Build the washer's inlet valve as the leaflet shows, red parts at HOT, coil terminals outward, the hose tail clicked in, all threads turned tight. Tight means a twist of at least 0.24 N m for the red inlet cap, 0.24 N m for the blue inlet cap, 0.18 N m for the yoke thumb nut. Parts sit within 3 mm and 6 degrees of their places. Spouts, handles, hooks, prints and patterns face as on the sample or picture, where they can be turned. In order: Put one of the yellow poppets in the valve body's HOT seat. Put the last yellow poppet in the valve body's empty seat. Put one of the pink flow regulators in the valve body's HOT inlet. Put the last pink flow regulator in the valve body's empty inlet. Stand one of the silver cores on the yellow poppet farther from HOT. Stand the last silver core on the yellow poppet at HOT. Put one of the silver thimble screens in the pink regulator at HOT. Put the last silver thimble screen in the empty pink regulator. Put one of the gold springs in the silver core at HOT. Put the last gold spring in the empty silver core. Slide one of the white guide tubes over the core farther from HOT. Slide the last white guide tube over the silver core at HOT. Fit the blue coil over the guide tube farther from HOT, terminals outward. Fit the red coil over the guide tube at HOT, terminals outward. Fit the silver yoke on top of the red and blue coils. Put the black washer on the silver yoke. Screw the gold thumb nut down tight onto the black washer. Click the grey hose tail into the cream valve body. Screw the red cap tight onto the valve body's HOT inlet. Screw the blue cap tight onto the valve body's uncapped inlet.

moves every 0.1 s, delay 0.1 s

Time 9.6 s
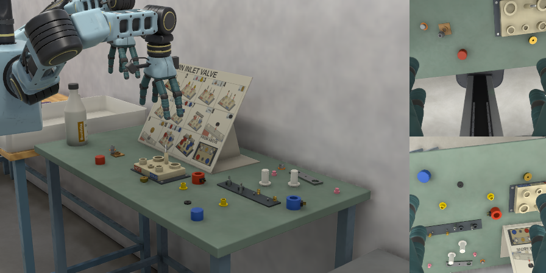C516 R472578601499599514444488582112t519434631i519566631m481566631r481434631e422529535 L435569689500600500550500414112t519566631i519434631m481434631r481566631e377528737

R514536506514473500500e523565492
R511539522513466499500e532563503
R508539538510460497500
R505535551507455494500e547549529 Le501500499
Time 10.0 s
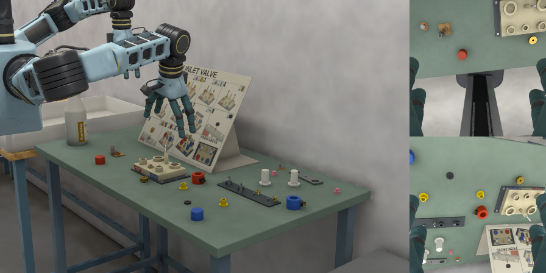C516 R477588601492595529425475561112t519434631i519566631m481566631r481434631e427548531 L435569689500600500550500414112t519566631i519434631m481434631r481566631e377528737

R503529558503452491500e549535538 Le501500499
R501521560499451488500e549518545
R500514558495451486500e546503549
R500508551492454484500e540492549
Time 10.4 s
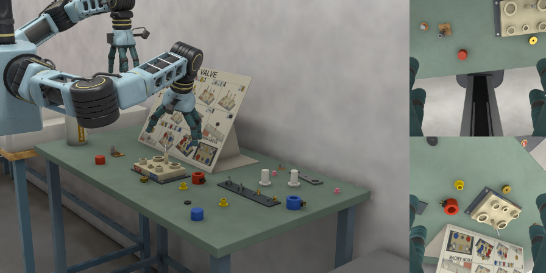C516 R479599617484594529403479515112t519434631i519566631m481566631r481434631e442562541 L436569689500600500550500414112t519566631i519434631m481434631r481566631e377528737

R502503543489458484500e533484547 Le501499499
R504499533488464484500e525479542
R505496524488471485500e518478534
R505495516490478488500e512479527
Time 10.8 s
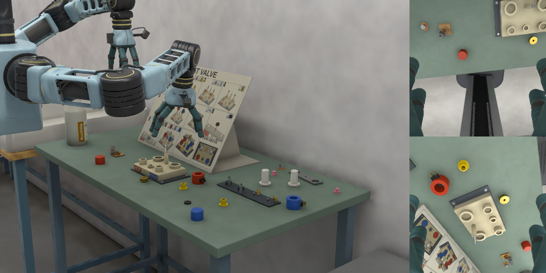C516 R480601632489599512405493469112t519434631i519566631m481566631r481434631e454558556 L435569689500600500550500414112t519566631i519434631m481434631r481566631e377527737

R504495510492485491500e508485520
R502497505495491495500e504490511
hold
R499499501
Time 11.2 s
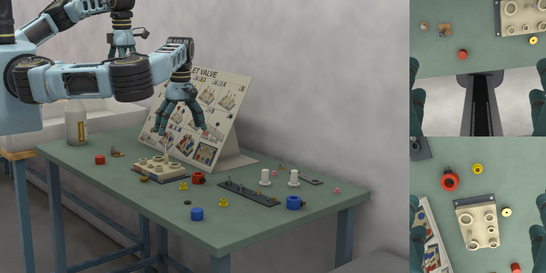C516 R482600636499600500413499451112t519434631i519566631m481566631r481434631e457553563 L435569689500600500550500414112t519566631i519434631m481434631r481566631e377528737

hold
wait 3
R498498500
hold
hold
